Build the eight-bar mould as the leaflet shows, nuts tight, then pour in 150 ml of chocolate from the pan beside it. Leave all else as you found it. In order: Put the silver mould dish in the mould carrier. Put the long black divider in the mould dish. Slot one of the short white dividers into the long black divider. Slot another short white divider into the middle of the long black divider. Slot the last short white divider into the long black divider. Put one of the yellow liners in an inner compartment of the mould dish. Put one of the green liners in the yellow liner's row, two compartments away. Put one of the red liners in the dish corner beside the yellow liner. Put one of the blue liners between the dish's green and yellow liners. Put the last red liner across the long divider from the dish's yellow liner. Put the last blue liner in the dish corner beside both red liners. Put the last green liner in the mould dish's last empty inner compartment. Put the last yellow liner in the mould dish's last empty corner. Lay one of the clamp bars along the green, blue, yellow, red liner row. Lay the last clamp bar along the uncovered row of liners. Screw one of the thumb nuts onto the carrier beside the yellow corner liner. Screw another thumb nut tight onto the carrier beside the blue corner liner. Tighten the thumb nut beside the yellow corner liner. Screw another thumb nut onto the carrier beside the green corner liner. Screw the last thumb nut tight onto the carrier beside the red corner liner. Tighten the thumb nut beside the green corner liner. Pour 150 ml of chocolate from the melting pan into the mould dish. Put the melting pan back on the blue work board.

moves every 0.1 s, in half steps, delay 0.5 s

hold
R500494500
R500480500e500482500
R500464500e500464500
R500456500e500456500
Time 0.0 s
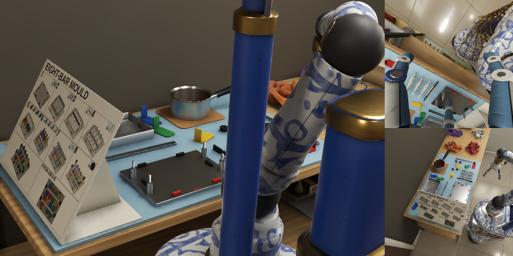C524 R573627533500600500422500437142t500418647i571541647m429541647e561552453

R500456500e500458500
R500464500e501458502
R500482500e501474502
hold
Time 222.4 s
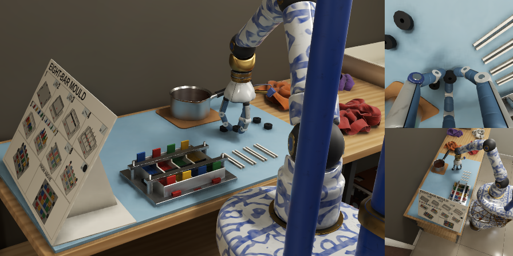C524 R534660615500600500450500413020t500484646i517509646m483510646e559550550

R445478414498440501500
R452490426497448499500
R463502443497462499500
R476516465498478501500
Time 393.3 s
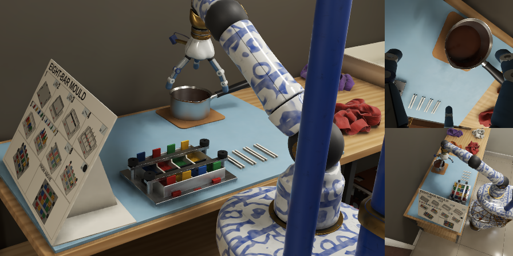C524 R503637644495599515580495560142t500401636i585549636m415549636e521574557

hold
hold
hold
hold
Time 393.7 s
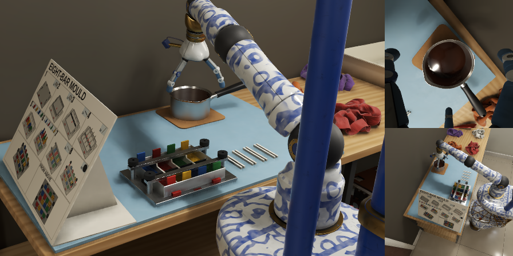C524 R500644656494598517567491574142t500401636i585549636m415549636e526587567

R500512500500498500500t500504503i498499502m502499502
R501524502499496498500t500510507i493496506m507496506
R500532504499496498500t500513509i490494508m510494508
R500534504499496498500t500512508i490494508m510494508
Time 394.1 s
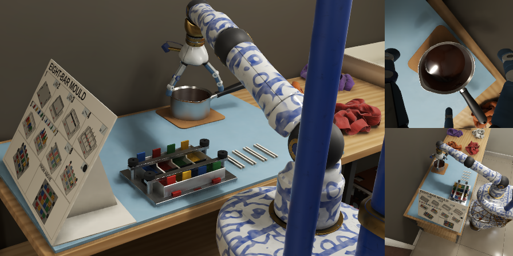C524 R500646657493598518567491574142t500401636i585549636m415549636e526587568

R499528503t500504503i495497504m505497504
R499522503500498500500t500506502i490494505m510494505
R499520503t500499499i498499502m502499502
R500518504t500502501i497498502m503498502
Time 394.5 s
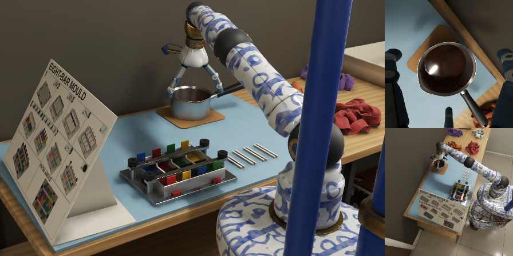C524 R500649657494598517565491575142t500407640i582548639m418548639e526589568

R499512503t500501501
R498506501t500508502i483490505m517490505
R498504497497500499500t500501500i499500500m502499500
R501500493t500499500i502501499m501500500
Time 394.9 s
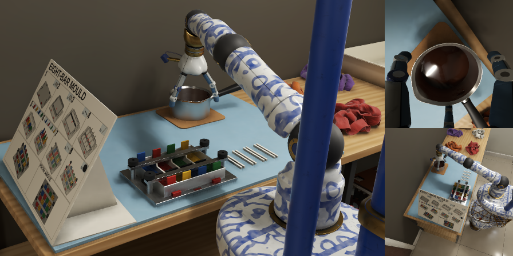C524 R500655658494598516564491577142t500417646i572542646m428542646e525592569

R506500485495500498500i506504498m496503499
R509496479492500498500t500499500m497502500
R512494477491500496500
R513492474491500496500
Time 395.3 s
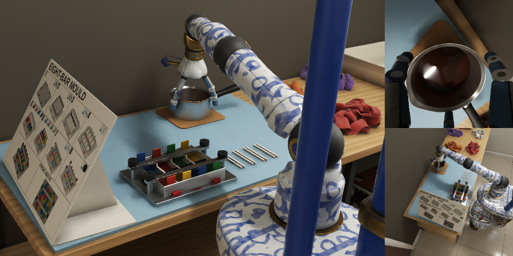C524 R500657658494598516564491577140t500420647i566538648m432539647e526594570

R511494475491500496500i496498502m501499500
R508496477494500497500i495498502
R505496484495500498500i494498502
R505498488495500498500i494498502
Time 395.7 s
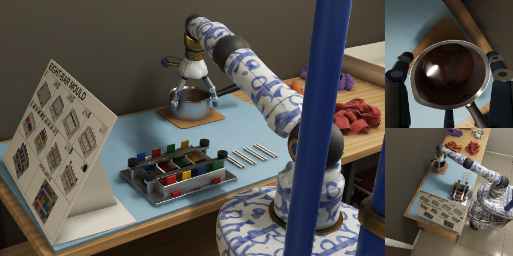C524 R501657655495599512563494577142t500418647i575543645m428542647e525591569

Ri495498502
Ri495498502
hold
hold
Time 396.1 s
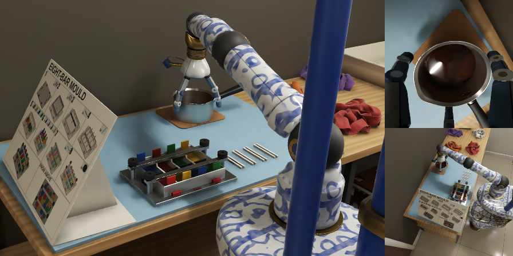C524 R503656650498600507563496578142t500418647i574543645m429541647e524588567

Ri494497503
hold
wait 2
R501502502t500505500i498500501m504498500
R501502506500498500500i499500500
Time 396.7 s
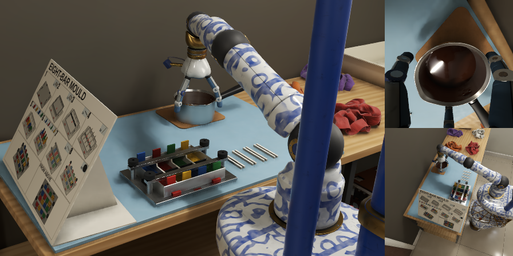C524 R503656649498600505563497578142t500418647i572541646m429541647e524588567

R502502508500496500500t500505500m504498500
R500500509500496500500t500504500i501500500m504498500
Ri501500500m504498500
Rt500503500m499500500
Rm498501500
Rt500502500
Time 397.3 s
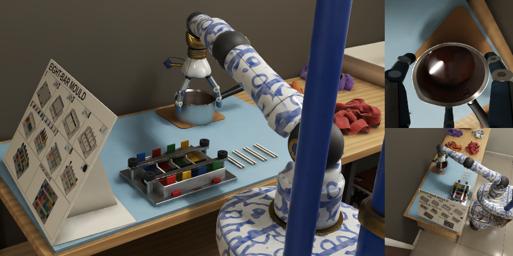C524 R504656650498600505562497579141t500423647i571541647m433539647e525590568

Rt500502500
Rt500509502i484491505m516491503
Rt500522503i467481507m533481504
Rt500533501i454473503m545474499
Rt500532501i459476502m541476499
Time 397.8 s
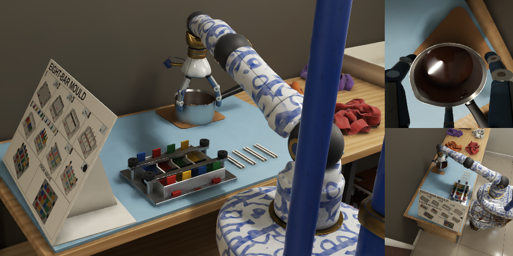C524 R504656651498600505561497579140t500427647i572541646m433539647e526591569

Ri461477502m540476499
Rt500530501i462476502
Rm539475499
R501498502
R501486502
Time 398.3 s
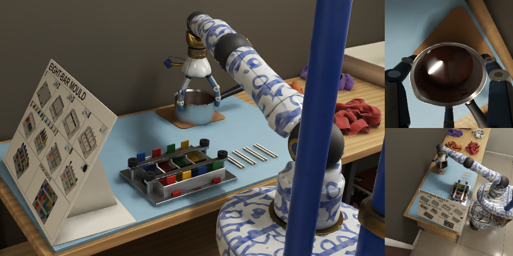C524 R504656651498600505561497579125t500431647i563537649m439535647e526591569

R499470498i463475502m539474499
R497452486501494502500
R497442470499486503500
R498444455497476504500i464474502
R498454444497468506500e484432454
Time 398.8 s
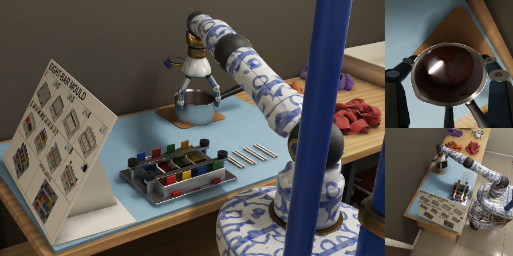C524 R504656651498600504561498579126t500430647i562537649m439535647e526591570

R497462437495464507500
R495466434495462507500i464473502m538473499
R496468436496464509500
R495470434496464509500
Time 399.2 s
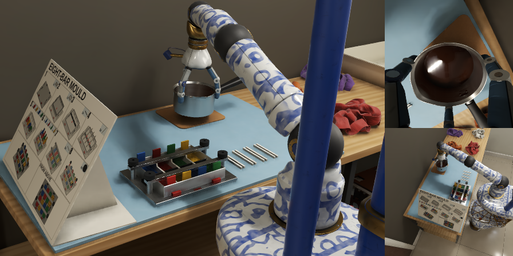C524 R503645645495600503552500585126t500430647i563537649m439535648e525581564

R495472434496464509500
R495474434497464511500
R497474433499464510500i465472502m537473499
R496474431499464510500
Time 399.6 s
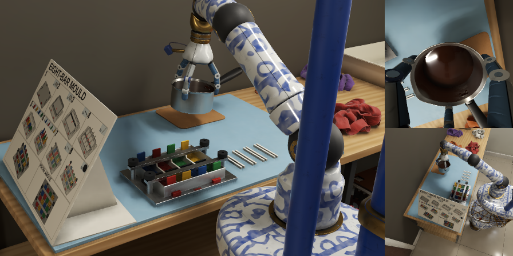C524 R501639631488599498527505596126t500430647i563536649m439535648e524566553

R494476432500466512500
R495478434500466512500
R497480433500464512500
R494480432501464513500
